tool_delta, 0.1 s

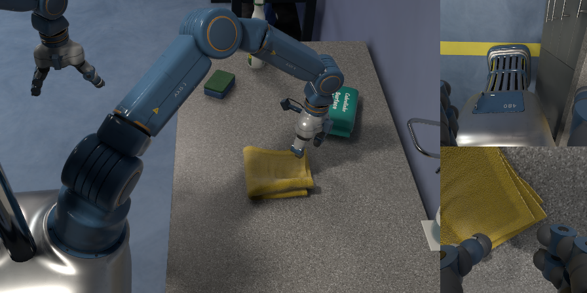R 211 956 958, -8 100 -1, 59 6 80, 42, tips 0 -33 116, 15 31 117, -15 32 118. L -364 776 986, 0 100 0, 100 0 10, 115, tips 0 72 116, 15 -71 117, -15 -71 117. Camera 1036, -1 71 71, 100 1 0

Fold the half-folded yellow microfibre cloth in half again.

R498499506503503527499t500500500i500500500m500500500 L500500500
